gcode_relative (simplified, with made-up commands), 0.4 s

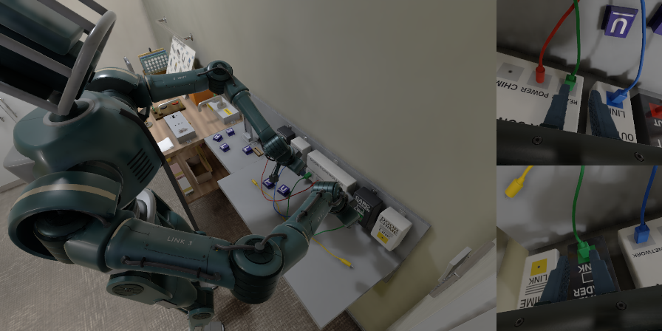R 654 -139 129, 50 10 -86, -22 98 -1, 27. L 573 92 129, 46 21 -86, -43 90 0, 27. Base. Camera 331 -515 821, 7 70 -71, 97 -20 -11

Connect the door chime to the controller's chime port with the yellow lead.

T1 G91 G1 X-25.7 Y-17.4 Z2.4 A0.3 B0.1 C-15.5 S26.7
T2 G91 G1 X-37.2 Y31.0 Z0.7 A-0.2 B-0.2 C15.7 S26.7
